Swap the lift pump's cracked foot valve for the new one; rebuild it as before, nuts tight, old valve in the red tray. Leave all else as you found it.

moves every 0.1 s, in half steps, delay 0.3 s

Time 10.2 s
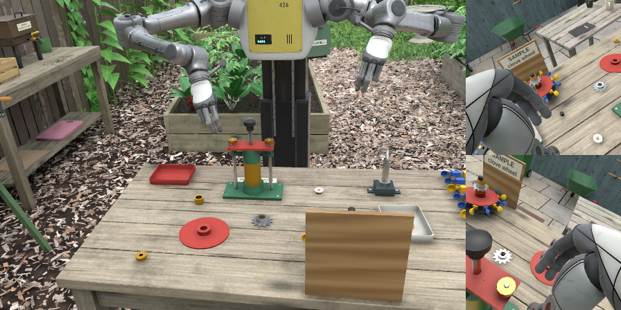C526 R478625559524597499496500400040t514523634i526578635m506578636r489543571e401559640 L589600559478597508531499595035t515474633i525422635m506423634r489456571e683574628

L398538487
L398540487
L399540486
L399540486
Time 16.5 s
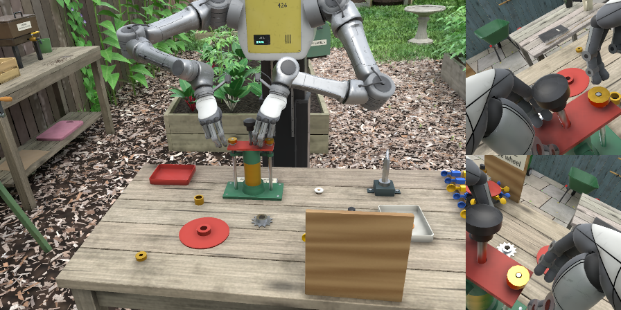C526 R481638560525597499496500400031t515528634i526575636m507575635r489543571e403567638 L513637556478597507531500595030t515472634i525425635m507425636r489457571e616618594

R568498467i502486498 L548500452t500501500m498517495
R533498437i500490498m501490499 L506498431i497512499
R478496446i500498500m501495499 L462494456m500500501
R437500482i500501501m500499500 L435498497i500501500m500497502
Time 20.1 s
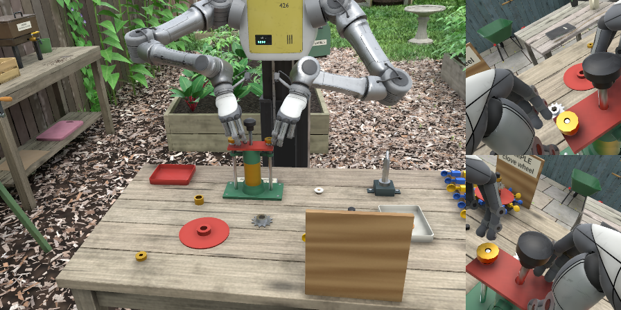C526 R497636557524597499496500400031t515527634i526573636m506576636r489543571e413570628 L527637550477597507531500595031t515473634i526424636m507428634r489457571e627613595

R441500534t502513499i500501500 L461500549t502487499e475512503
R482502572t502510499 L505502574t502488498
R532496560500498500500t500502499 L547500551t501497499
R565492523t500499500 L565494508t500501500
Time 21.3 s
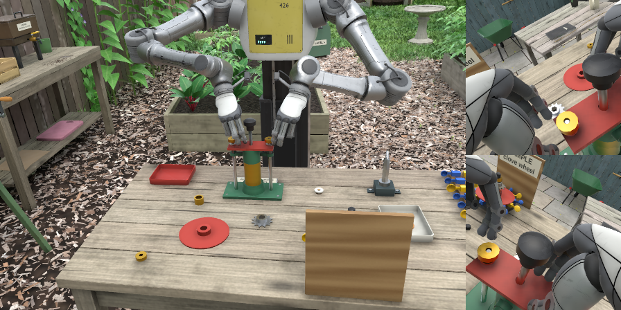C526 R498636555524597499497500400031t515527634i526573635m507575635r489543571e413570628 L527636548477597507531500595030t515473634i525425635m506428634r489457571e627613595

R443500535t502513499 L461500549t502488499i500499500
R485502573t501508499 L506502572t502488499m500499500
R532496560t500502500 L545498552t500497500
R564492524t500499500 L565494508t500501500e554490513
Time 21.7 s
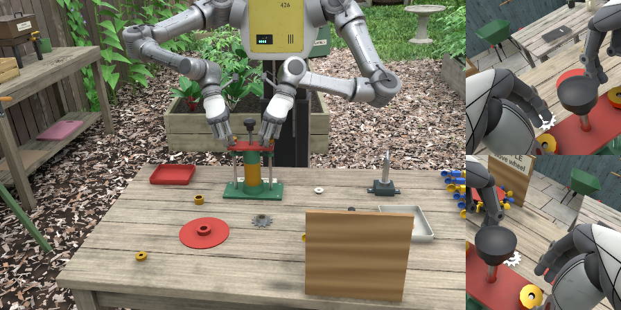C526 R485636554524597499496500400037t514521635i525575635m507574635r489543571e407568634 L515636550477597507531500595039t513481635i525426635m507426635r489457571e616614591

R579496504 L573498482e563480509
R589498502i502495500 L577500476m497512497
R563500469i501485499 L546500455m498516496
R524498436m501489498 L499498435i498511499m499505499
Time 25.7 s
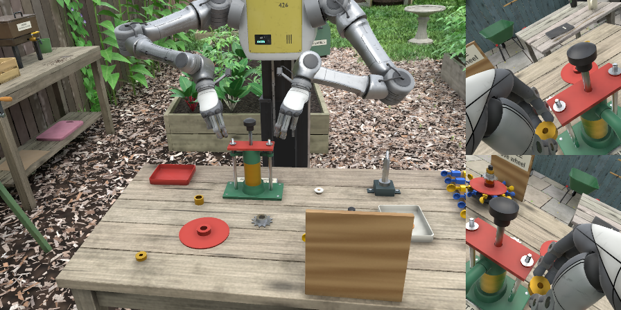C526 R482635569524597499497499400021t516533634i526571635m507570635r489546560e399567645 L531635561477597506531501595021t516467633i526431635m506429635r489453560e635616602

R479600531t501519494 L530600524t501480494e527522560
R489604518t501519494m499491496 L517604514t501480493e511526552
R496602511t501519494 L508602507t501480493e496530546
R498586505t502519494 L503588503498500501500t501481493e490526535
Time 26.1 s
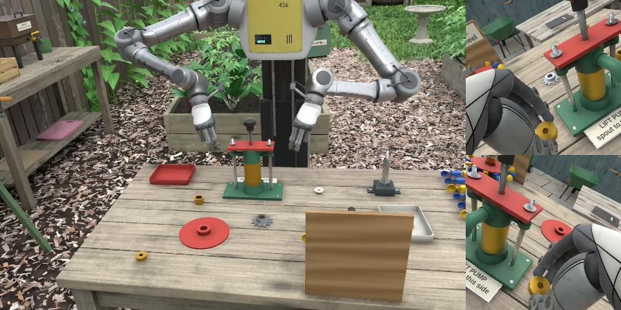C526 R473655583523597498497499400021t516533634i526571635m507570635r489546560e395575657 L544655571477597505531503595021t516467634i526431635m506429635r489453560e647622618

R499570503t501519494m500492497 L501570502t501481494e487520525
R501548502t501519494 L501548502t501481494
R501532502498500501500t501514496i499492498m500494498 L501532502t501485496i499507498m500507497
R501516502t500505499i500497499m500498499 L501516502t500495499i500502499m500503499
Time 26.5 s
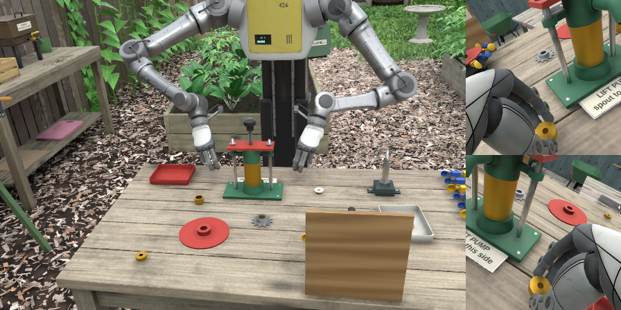C526 R471676585523597499497500400021t516533634i526571635m506569635r489546560e398587659 L546676572477597505531503595021t516467634i526431635m506429635r489453560e647628628

R501506502t500499500i500501500m499500500 L501506502t500500499i500499500m500499500
R501502502m500501500 Lt500500499
R501500502i500501500m500502500 L501500502i500499500m500499500
R501488502t500500499i500502500 L500486500t500499500i500499500m500498501
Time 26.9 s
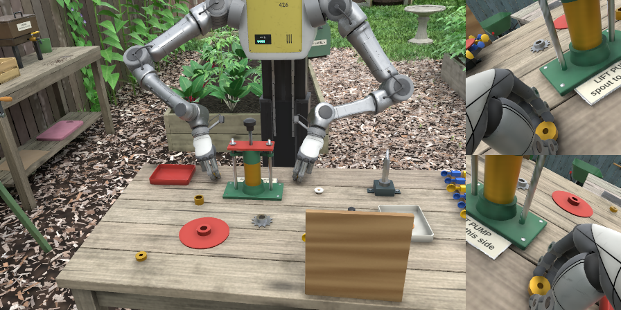C526 R471683585523597498497499400021t516533634i526571635m507569635r489546560e400592659 L546684572477597504531503595021t516467634i526431635m506429635r489453560e646630631

R501470502t500498500i500503500m500504501 L500468500500502500500t500502500i500497500m500496501
R500442500498498501500t499493500i500507500m500508501r500499503 L500448500498508496500t499507500i500494500m500493500r500501503
R501420502499494503500i500505500r500498506 L502436499498516495500t499504501i500498500m500498500r500503506
R503402503500490504500r500497507 L501420493496526491500t499505501i500496500m500497500r500503507e526442431
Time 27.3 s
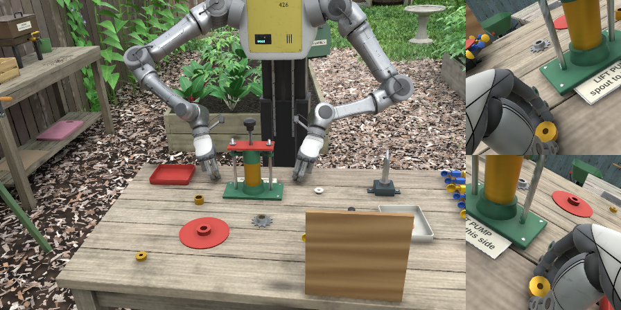C526 R471683585523597498497499400025t515530634i526572635m506571634r489546560e400592660 L546683573477597504531503595025t515469633i526429635m506427635r489453560e646630631

R503394501499488507500r500499506 L504410485495534489500t499506500i500494500m500495500r500502507e527422415
R502390499499486507500r500500505 L506404475495538489500t499509500i500491500m500491500e528410411
R504390498501486506500r500500503 L508404465494538487500t498510500i500490500m500490500r500500503e522402413
R511390495501486506500t500499500 L510404458494538487500t498510500i499489500m500490500e517394417
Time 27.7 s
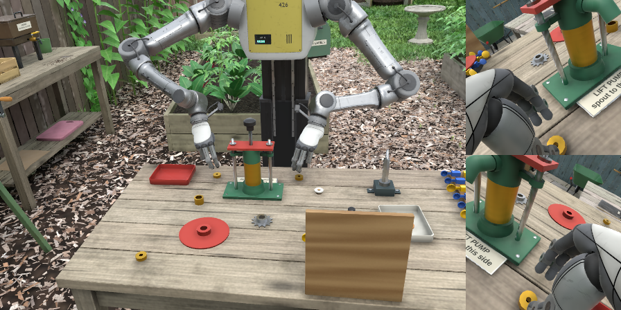C526 R471668585522598498501498400038t514524634i526578635m506579635r489544566e396582659 L546670572481598504541504591035t514475634i526424635m506423635r489456566e650623623

R520392486501486506500t500497500i500502500m500502500r500500501 L511406456494538487500t499509500i499491500m500492500e514388425
R533400476501486506500t499494500i500506500m500505500 L511414456495534489500i500495500m500496500e510394436
R545408464499486507500t499493500i500507500m500506500 L510422458496530491500
R556420455499486507500 L508442470497524493500
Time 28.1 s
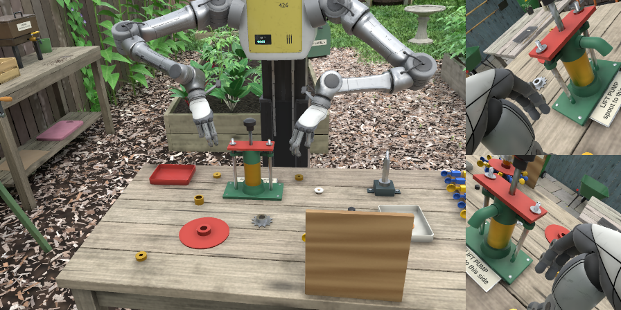C526 R472646585516599499510497401039t514523634i526578635m506579635r489543571e393565656 L548651565491600503564503576059t513486634i526412635m507411635r489457571e655603606

R564430447499486507500 L507460481498516495500
R568436443499486507500 L505480491499508498500
R570438442498486505500
R569442444498486505500 L501498502
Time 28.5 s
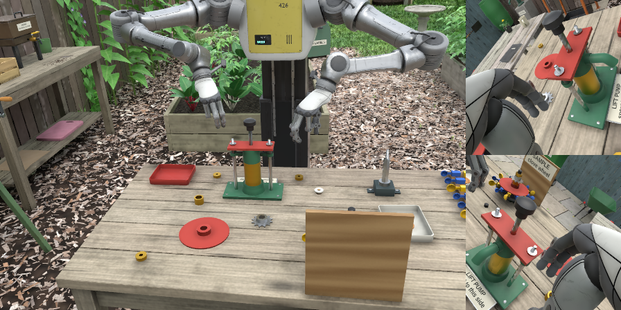C526 R480627577511599500520498402052t513516634i526585635m507585635r489544571e397555646 L550636556499600501580500560069t512492634i526407635m507407635r489457571e656584595

R566450446499486507500e558476434
R557472452499486507500e557484441
R548500461498488505500
R531534477498488505500
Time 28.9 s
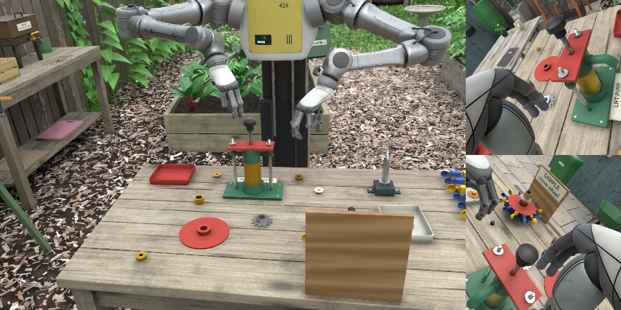C526 R492616566507600501529499404053t513516634i526586635m507585635r489544571e408549631 L550633554500600500582500557069t512492634i526407635m507407635r489457571e656581594

R517552488498488505500
R505552498
R501536502
R497518503497500499500
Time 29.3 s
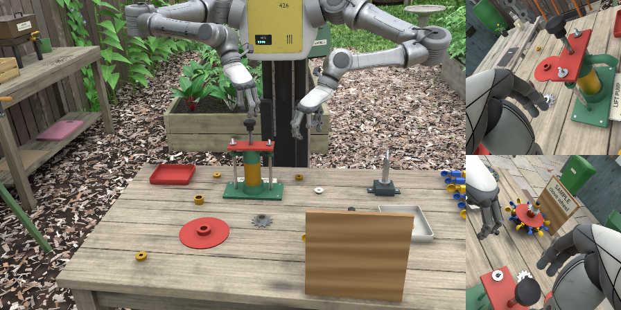C526 R504614556501600501539500408053t513516634i526586635m507585635r489544571e418548620 L551633554500600500582500557069t512492634i526407635m507407635r489457571e656581594

hold
hold
hold
hold
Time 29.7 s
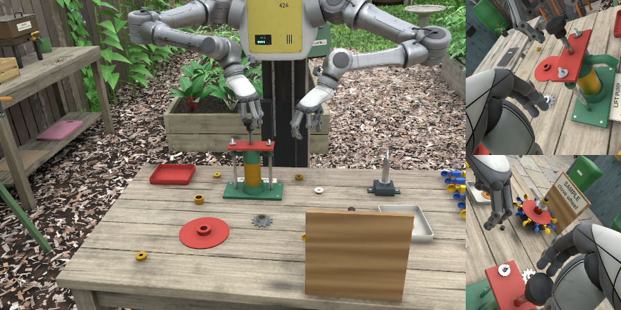C526 R505622555500600501542501409053t513516634i526586635m507585635r489544571e419553619 L550633555500600500582500557069t512492634i526407635m507407635r489457571e657581594

hold
R497498503 L497498503
L495498504
hold
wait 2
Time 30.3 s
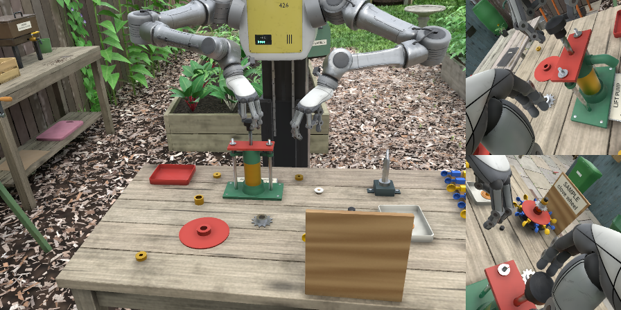C526 R505622555500600500542500409053t513516634i526586635m507585635r489544571e419553619 L550633555500600500582500557069t512492634i526407635m507407635r489457571e656581594

Rt501504500i500497500m500497500
Rt501505500i500495500m500495500
Rt501505500i500495500m500495500
Rt501504500i500495500m500495500
Ri500496500m500495500
Rt500503500i500496500m500495500
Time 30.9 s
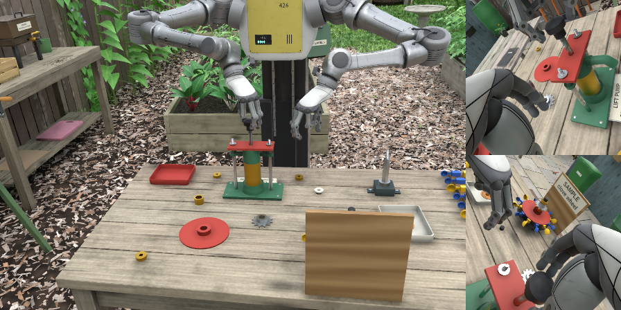C526 R505622555500600500542500409050t513518634i526584635m506584635r489544571e419553619 L550633555500600500582500557069t512492634i526407635m507407635r489457571e656581594

Rt500503500i500496500m500495500
Ri500496500m500495500
Rt500498500i500496500m500501500
Rt500501500i499500500m500499499
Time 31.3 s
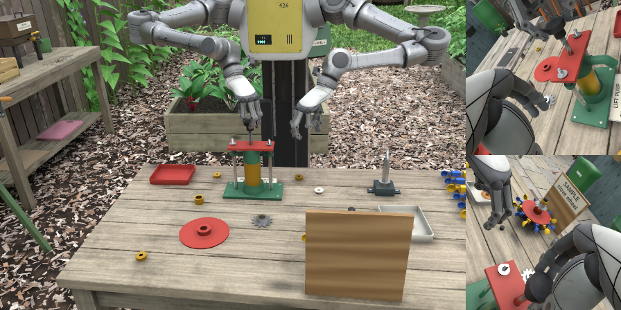C526 R504622555500600500542500409039t514522634i526578635m506577635r489544571e419553619 L550633555500600500582500557069t512492634i526407635m507407635r489457571e656581594

Rt501518496i499493498m500491497r500500498
Rt503531491i498486496m500485494r500500497
Rt503531491i498485496m500485495r500500497
Rt503530491i498484496m499484495r500500497
Rt502530491r500500497
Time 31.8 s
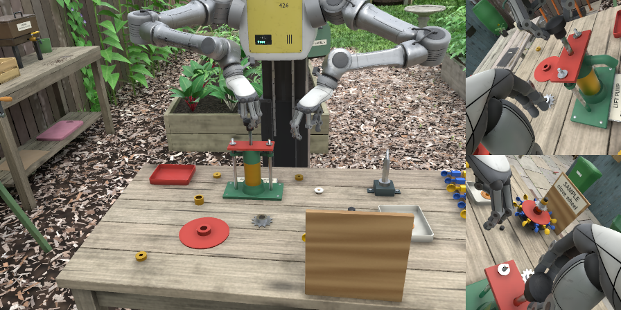C526 R504622555500600500542500409033t514524634i526574635m507573635r489544570e419553619 L550633555500600500582500557069t512492634i526407635m507407635r489457571e656581594

Rt502530491m499485494r500500497
Rt502531490m500485494r500501497
Rt502531490r500501497
Rt502531490r500501497
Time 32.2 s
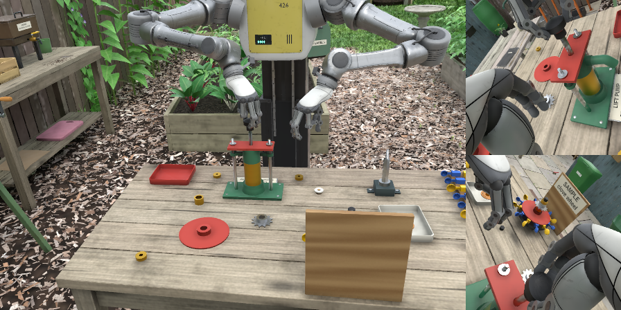C526 R505622555500600500542500409032t514525634i526573635m506572635r489544567e419553619 L550633555500600500582500557069t512492634i526407635m507407635r489457571e656581594

Rt502531490r500501497
Rt502531490
Rt502531490r500501499
R499492503t502531490r500501499
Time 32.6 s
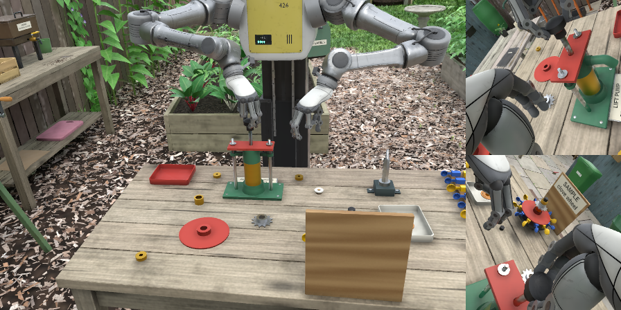C526 R504622555500600500542500409032t514525634i526573635m506572635r489545562e419553619 L550633555500600500582500557069t512492634i526407635m507407635r489457571e656581594

R499480503t502530490
R499460503t502533489i498484495m500484493
R500440504t503537487i497482494m500482492
R500436504t504541484i497480493m499480491
R500446504t504543482i497479492m499479490
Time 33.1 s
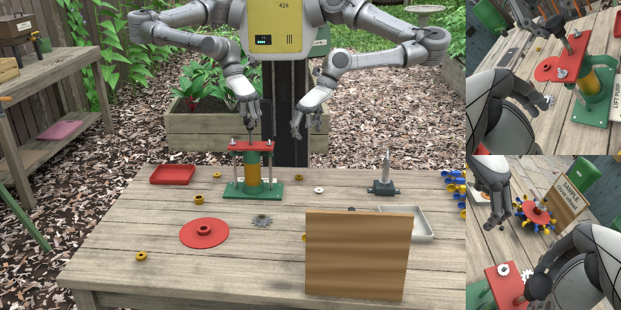C526 R504621555500600500542500409032t514525634i526573635m506572635r489546560e419553620 L550633555500600500582500557069t512492634i526407635m507407635r489457571e656581594

R499460503t504542483
R499470503t504542483
R499474503t504542483i496480493
R499474503t504543482
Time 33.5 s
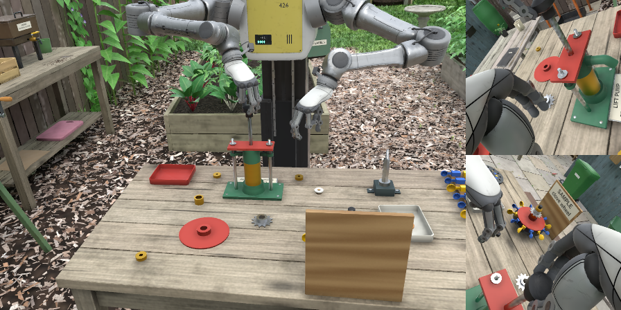C526 R504610555500600500542500409031t514525634i526573635m507572635r489546560e418546620 L550633555500600500582500557069t512492634i526407635m507407635r489457571e656581594

R499480503t504543482
Rt504542482
Rt504542483
R499496503t504542483
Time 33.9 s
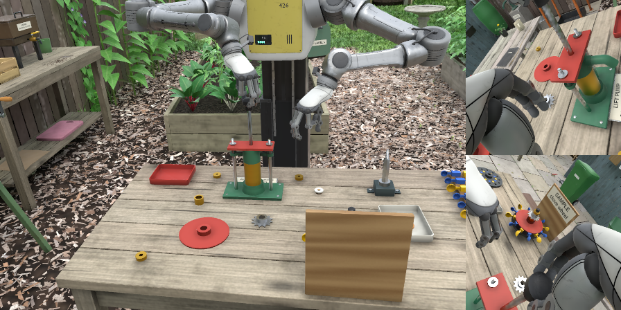C526 R504604555500600500542500409031t514525634i526573635m507572635r489546560e418543621 L550633555500600500582500557069t512492634i526407635m507407635r489457571e656581594

Rt504542483
R500488504t504542483
R500476504t504542483
R500464504t504542482
R499456503t504542482
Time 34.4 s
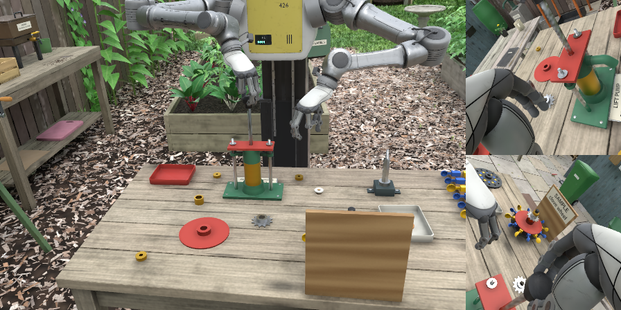C526 R504603555500600500542500409031t514525634i526573635m507572635r489546560e418543621 L550633555500600500582500557069t512492634i526407635m507407635r489457571e656581594

R499452503t504542483
R499450503t504542483
R499450503t504542483
R500456504t504542482
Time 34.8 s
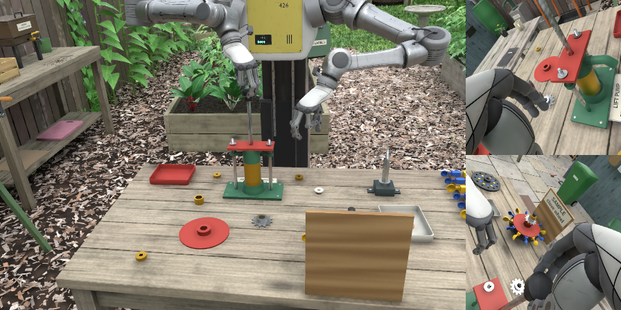C526 R504597555500600500542500409031t514525634i526573635m507572635r489546560e418539621 L550633555500600500582500557069t512492634i526407635m507407635r489457571e656581594

R500464504t504542482
R500476504t504542482
Rt504542482
Rt504542482
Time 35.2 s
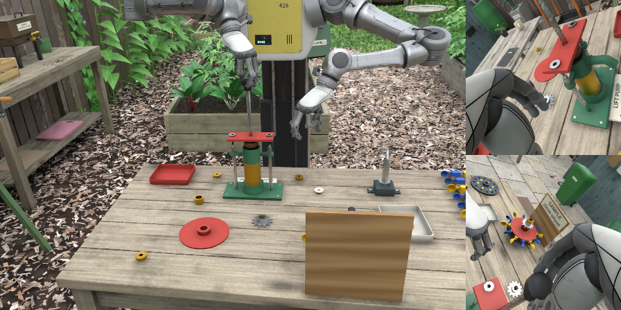C526 R504588555500600500542500409031t514525634i526573635m507572635r489546560e418535622 L550633555500600500582500557069t512492634i526407635m507407635r489457571e656581594

Rt504542482 L499498503
Rt504542482
Rt504542482
Rt504542482
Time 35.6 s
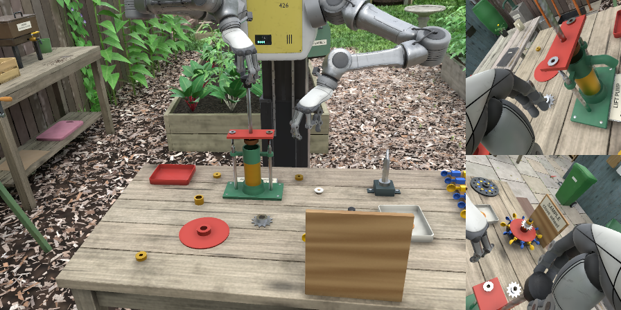C526 R504587555500600500542500409031t514525634i526573635m507572635r489546560e418534622 L550633555500600500582500557069t512492634i526407635m507407635r489457571e656581594

Rt504542482
R499494503t504542482
Rt504542482
Rt504542482
